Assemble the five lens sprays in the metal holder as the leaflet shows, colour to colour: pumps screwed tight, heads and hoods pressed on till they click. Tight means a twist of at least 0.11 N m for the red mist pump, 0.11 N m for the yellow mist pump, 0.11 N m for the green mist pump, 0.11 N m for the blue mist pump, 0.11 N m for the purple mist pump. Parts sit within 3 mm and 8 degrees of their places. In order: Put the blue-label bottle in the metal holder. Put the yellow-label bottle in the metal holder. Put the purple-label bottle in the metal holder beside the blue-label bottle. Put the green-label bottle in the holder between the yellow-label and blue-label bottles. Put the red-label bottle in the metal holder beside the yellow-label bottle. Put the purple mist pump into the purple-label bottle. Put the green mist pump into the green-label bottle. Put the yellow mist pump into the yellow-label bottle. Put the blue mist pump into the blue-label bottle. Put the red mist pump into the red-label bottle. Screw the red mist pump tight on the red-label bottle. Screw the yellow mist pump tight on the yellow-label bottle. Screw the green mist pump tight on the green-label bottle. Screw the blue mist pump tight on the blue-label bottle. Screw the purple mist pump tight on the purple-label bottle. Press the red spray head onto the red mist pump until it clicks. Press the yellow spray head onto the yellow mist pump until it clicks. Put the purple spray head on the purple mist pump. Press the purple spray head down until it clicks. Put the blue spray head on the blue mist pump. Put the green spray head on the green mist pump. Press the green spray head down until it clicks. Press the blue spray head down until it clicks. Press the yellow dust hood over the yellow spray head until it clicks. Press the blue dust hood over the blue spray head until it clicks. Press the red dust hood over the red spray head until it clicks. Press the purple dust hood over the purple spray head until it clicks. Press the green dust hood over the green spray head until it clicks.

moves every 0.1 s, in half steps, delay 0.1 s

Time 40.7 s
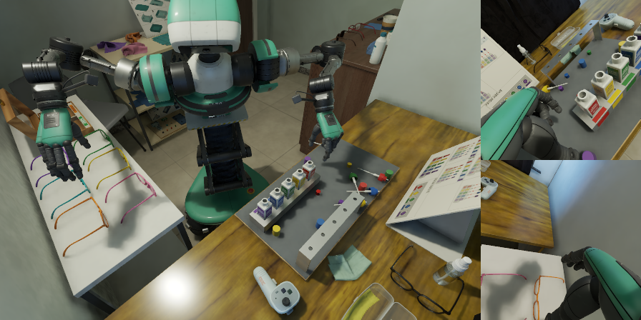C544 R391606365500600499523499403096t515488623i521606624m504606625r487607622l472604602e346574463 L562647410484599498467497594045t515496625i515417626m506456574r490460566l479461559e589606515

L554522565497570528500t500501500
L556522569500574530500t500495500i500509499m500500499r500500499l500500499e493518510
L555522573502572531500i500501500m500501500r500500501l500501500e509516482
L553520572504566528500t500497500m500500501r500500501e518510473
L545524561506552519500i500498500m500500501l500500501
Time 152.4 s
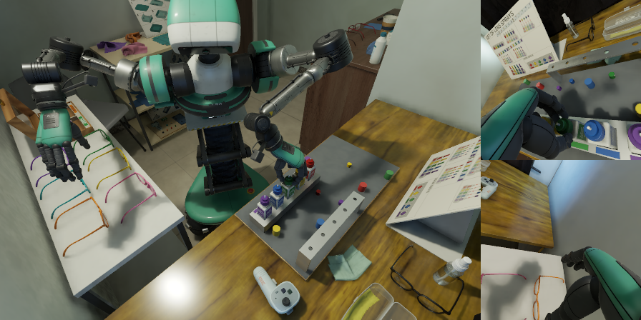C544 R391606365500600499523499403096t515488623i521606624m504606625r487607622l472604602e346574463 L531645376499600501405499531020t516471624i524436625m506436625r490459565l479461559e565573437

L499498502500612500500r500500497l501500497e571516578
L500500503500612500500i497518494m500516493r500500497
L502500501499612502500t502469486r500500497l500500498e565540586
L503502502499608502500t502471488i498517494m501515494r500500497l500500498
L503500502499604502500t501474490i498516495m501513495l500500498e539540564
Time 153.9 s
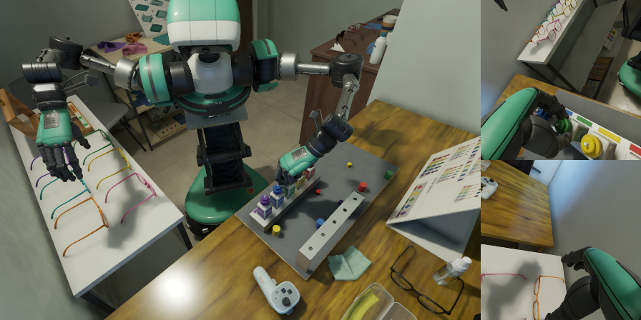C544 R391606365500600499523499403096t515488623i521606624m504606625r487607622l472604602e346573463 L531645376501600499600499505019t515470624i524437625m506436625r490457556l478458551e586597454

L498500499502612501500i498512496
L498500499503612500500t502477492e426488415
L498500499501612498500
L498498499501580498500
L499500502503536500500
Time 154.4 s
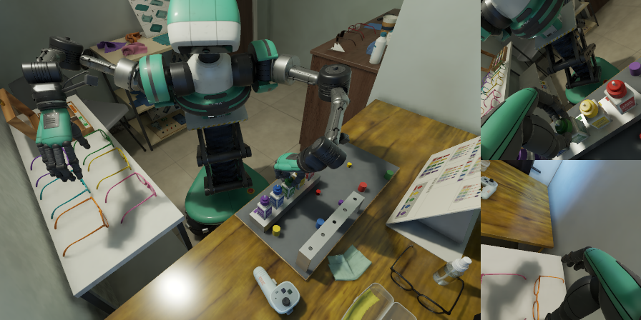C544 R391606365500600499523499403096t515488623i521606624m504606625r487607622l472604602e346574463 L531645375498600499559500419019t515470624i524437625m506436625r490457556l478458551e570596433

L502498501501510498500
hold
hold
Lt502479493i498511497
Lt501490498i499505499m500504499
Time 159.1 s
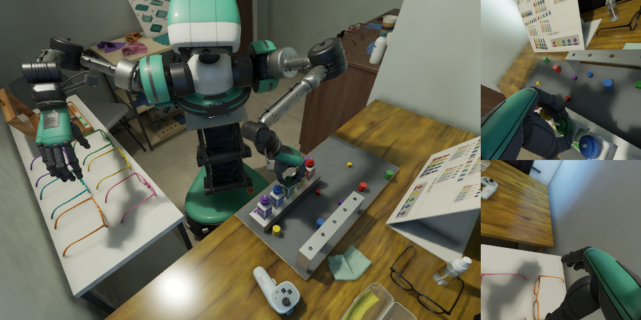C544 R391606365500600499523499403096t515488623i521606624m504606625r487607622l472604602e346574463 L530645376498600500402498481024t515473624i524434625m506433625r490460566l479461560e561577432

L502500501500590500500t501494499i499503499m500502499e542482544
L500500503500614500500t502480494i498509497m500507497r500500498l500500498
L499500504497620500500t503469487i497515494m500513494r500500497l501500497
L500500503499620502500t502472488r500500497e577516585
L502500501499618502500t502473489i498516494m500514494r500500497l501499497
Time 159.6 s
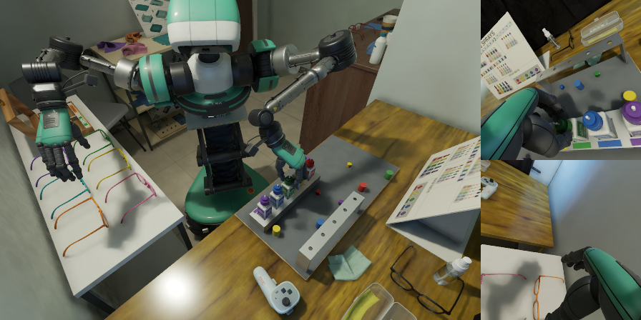C544 R391606365500600499523499403096t515488623i521606624m504606625r487607622l472604602e346574463 L531646376499600501416499554019t516469624i524436625m506436625r490460564l479461558e572575443

L502500501499616502500t501474490i498516495r500500497e566538589
L500500503499614502500t501475491i498515495m499513495r500500497l500500498
L502498501499606502500t501476491i497513496m499512495r500500497l500500498
L503500500499596502500t501479492i497512496m499511496l500500498e527532548
L503500500498588503500t501481494i497511497m500509497r500499498l500499498
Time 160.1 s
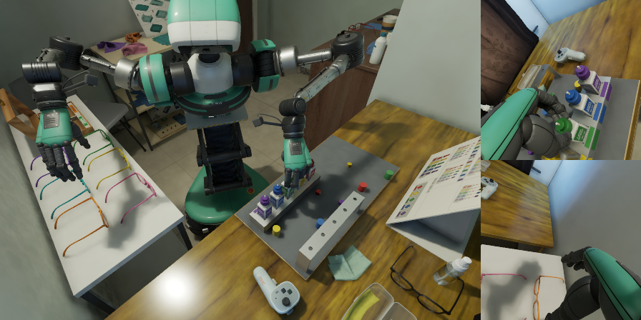C544 R391606365500600499523499403096t515488623i521606624m504606625r487607622l472604602e346574463 L531646376500600501503498600018t515469624i525437625m506436625r490460559l479460554e588584463

L503500500500586503500t501482494i498511497r500499498l500499498
L504498498500586503500
L502500497500588503500t500483495i498510497r499499499l500499499
L501500498500592503500i498510497m500508497
L500500500502598501500r500498499
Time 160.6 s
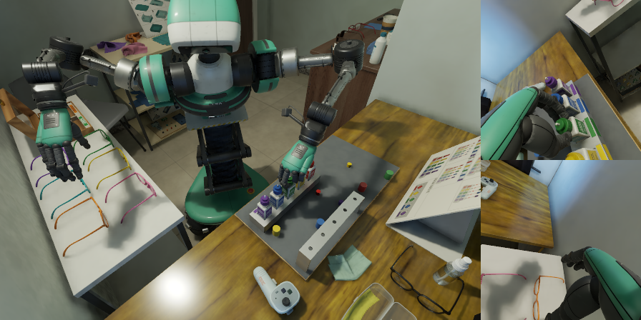C544 R391606365500600499523499403096t515488623i521606624m504606625r487607622l472604602e346574463 L531645376501600500573499568019t515470624i524437626m506436625r490459557l478459551e589591464

L500500500502608501500e469516424
L500502497502616501500
L500500497503618502500e442508404
L498500499503614502500t500483495i499509497
L498500499502590501500e443500430
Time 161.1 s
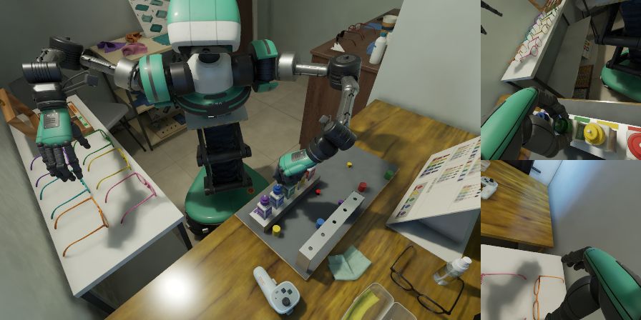C544 R391606365500600499523499403096t515488623i521606624m504606625r487607622l472604602e346574463 L531645375500600499597500478019t515470624i524437626m506436625r490457556l478459551e581595445

L498500499503562500500t499484495m500507497
L500500500501548498500
L500500500501544498500t495484495
L500500500501544498500
L500500500501540498500t494482494i498511497
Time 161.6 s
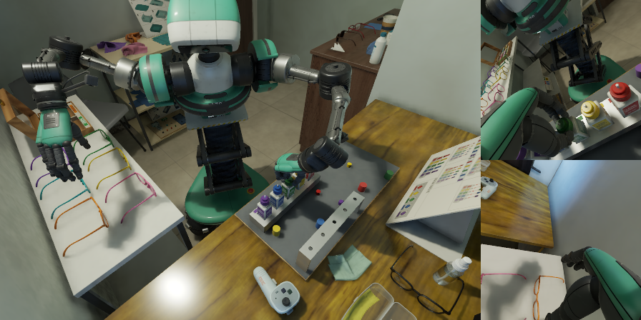C544 R391606365500600499523499403096t515488623i521606624m504606625r487607622l472604602e346573463 L531646375499600499568500427019t519470624i525436626m506437625r490457556l478458551e570595433

L500500500500526500500
hold
Lt492483494i498512496
hold
Lt494488496i498509497m500505498
Lt498496499i499503500m500502500
L502498501t500501500i500499500m500499500
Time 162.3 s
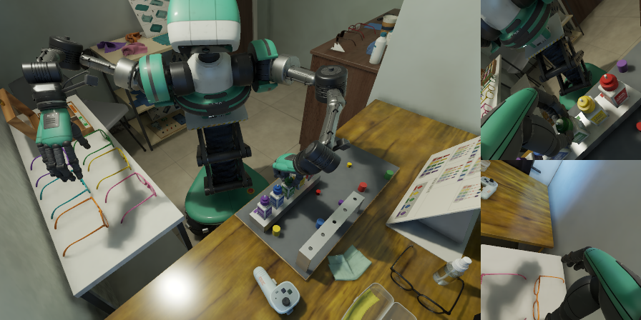C544 R391606365500600499523499403096t515488623i521606624m504606625r487607622l472604602e346573463 L531646375499600500553500415018t519469624i525436626m506437625r490457556l478459551e566596430

Lt500501500i500499500m500498500
Lt499502500i500498500m500498500
Lt499502500i500498500m500498500
Lt498506500i500494500m501494500r500501501l500501501
Lt497509500i500492499m501490500r500501502l501502503
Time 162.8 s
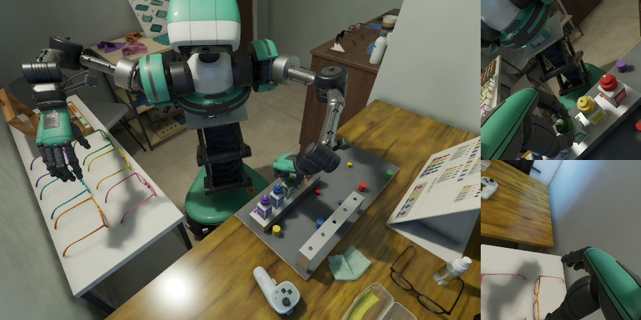C544 R391606365500600499523499403096t515488623i521606624m504606625r487607622l472604602e346573463 L531645375499600500553500415024t520472624i524433626m505434625r490457556l478459551e567596430

Lt497508500m501493500r500502506l501502505
Lt497505500i499497500r500501504l500500504
Ll500500503
Lr500502503
Ll500500502
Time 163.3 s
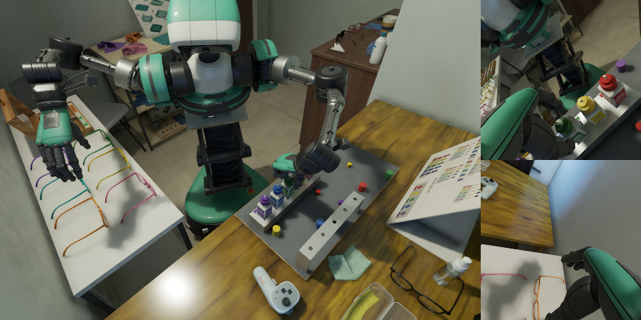C544 R391606365500600499523499403096t515488623i521606624m504606625r487607622l472604602e346573463 L531645375499600500553500415042t516481624i524425626m507425625r490459561l478460556e566596430

Lr500501503
L500498500500496500500l500500502e500492500
L500492500500478500500r500499502e512490511
L498484499500452500500e528494526
L500474500500424500500e547492545
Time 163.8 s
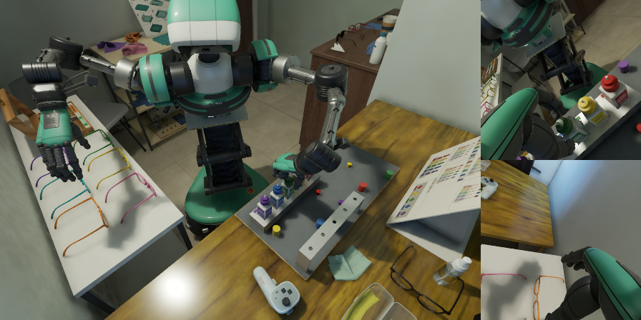C544 R391606365500600499523499403096t515488623i521606624m504606625r487607622l472604602e346574463 L531645375499600500558500418042t515482624i524425626m507425625r491461565l478460559e567595431

L500468500500406500500e558488563
L500466500500396500500e561482575
L498470499499392502500e559482584
L495476496499390502500
L494480495499390502500
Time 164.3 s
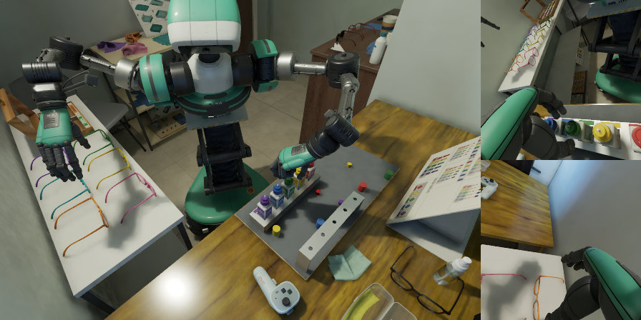C544 R391606365500600499523499403096t515488623i521606624m504606625r487607622l472604602e346574463 L531638375500600500599500487042t515482624i523425626m507425625r491460566l478460559e581591446

L492482494497394500500e532480571
Re498504499 L492484494498396499500e519472559
L490486493497400500500e509468544
L490494493499406502500e499468524
L490490490497408500500e490458510
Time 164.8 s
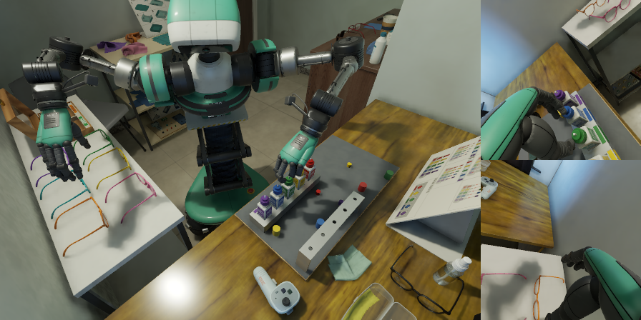C544 R391606365500600499523499403096t515488623i521606624m504606625r487607622l472604602e346574463 L529634373500600501568499573042t515482624i523425626m507425625r491460566l478460559e588586462

L490494493498408499500e483462490
L489494494501404498500e476468469
L489492492501398498500e461460448
L488494489500394497500e443450433
L488494486500392497500e426444425
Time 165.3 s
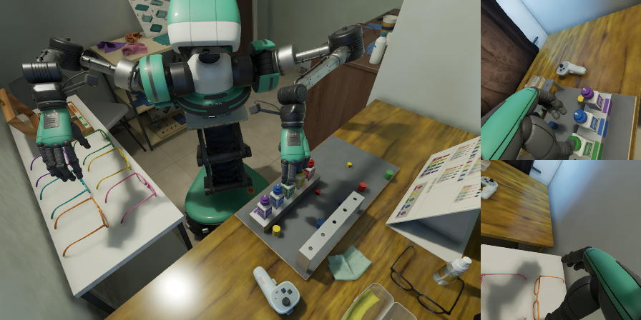C544 R391606365500600499523499403096t515488623i521606624m504606625r487607622l472604602e346574463 L526633372499600501489498599042t515482624i523425626m507425625r491460566l478460559e582576458

L488498489500390497500e414454418
L487502490501390498500e407468418
L486502489501390498500e404482421
L486506489502392497500e402492427
L487508490502396497500e410508433
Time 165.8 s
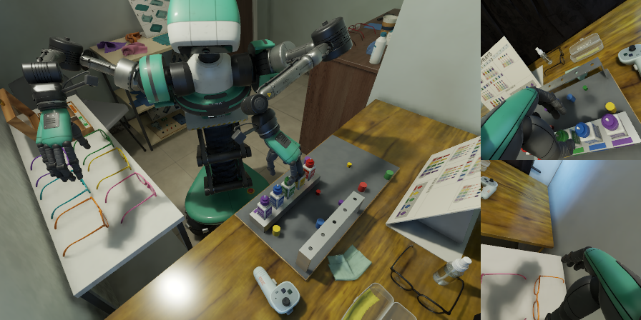C544 R391606365500600499523499403096t515488623i521606624m504606625r487607622l472604602e346574463 L523633368498600500411498546042t515482624i523425626m507425625r491460566l478460559e562566439

L489508492503404500500e426518445
L490510493503420500500
L494510495501440498500
L497510498500460500500
L500504500500480500500
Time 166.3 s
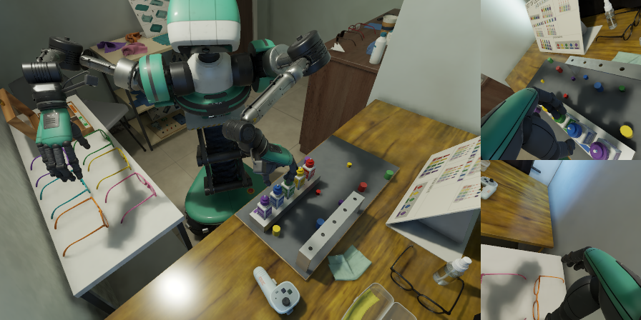C544 R391606365500600499523499403096t515488623i521606624m504606625r487607622l472604602e346574463 L520635366499600500405499470042t515482624i523425626m507425625r491460566l478460559e544571426

hold
L499498502
hold
hold
L500514500t500499500i500502500m500501500
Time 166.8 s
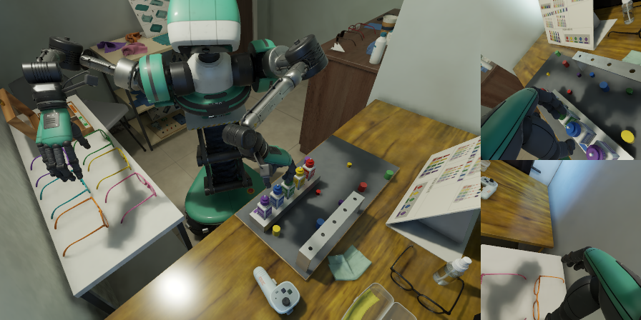C544 R391606365500600499523499403096t515488623i521606624m504606625r487607622l472604602e346574463 L520636366499600500408499461042t515482624i523425626m507425625r491460566l478460559e543572425

L500528500t500493500i500508500m500506500
L502536501498498499500t500488500i500513500m500512500
L502532501t500488500i500506500m500511500
L500524500t500496500i500506500m500505500
L500516500
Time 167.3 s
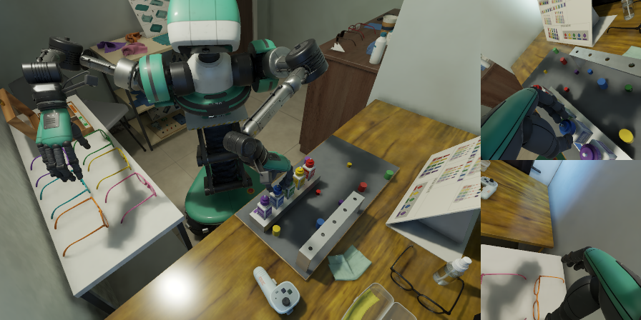C544 R391606365500600499523499403096t515488623i521606624m504606625r487607622l472604602e346574463 L520642366499600500408499460022t515472625i524435626m507435625r491460566l478460559e544575423

Lt501488496i499509497m499506497r499500499l501500499
L500504500499508502500t502475491i498513495m499511495r500500497l501500497e500492503
L499500502499546502500t502474491r500500497e517476518
L499500502500586500500t502482494i498510497m500508497r500500497l501500497
L500500503500608500500t502481494i498511497r500500497l500500498
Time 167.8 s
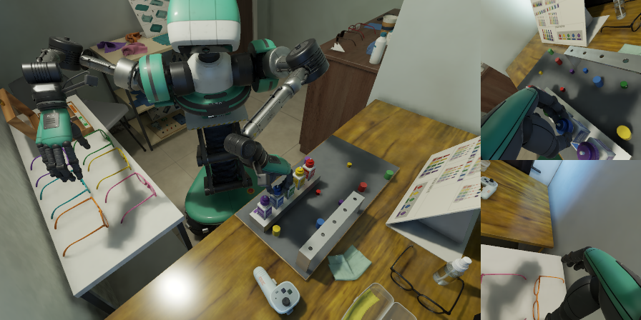C544 R391606365500600499523499403096t515488623i521606624m504606625r487607622l472604602e346574463 L520644366499600499404498473019t515470624i524437625m506437624r490460563l479460557e545573425

L500500503500612500500t502479493i498512496m500509497r500500497l500500498e563474549
L500500503500612500500t502477492i498513496m500510496r500500497l500500498
L499500502500610500500r500500497l500499498e576496559
L502500501499610502500t501479493l500499498
L502500501499612502500i498512496m500509497r500499498l500499498e581520568
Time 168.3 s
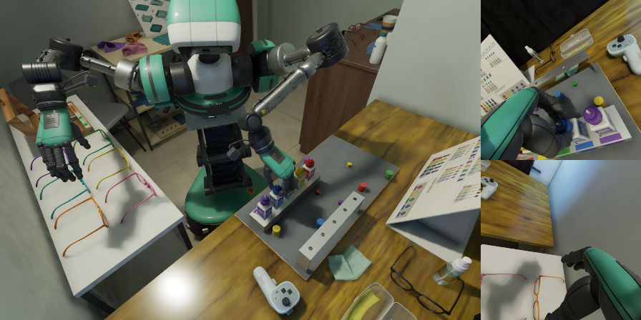C544 R391606365500600499523499403096t515488623i521606624m504606625r487607622l472604602e346574463 L520644366499600501425499566019t516470624i524437626m506437624r490460559l479460553e562569437

L503502502500612500500t501480493
L502502501500610500500r499499499l500499499
L503502500499600502500t501481494r499499499e551538548
L504502501499588502500i499511497m499508497r500498499
L503502500500582503500
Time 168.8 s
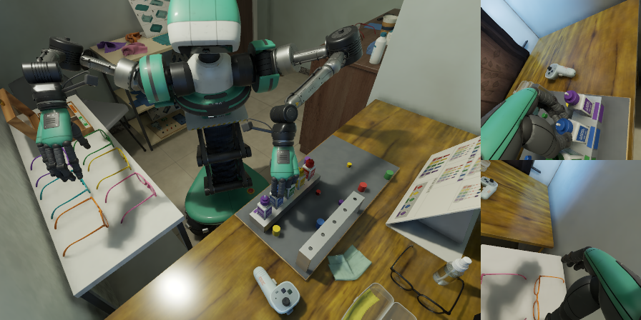C544 R391606365500600499523499403096t515488623i521606624m504606625r487607622l472604602e346574463 L520644367501600500513500599019t515470624i523437625m507437625r490459557l478458551e580576452

L504502498502582501500e526568499
L504502498502582501500t501482494r499499499
L506502499502586501500t501483494i498510496
L503502500502594501500m500507497
L501502498502602501500t501484495i498510497
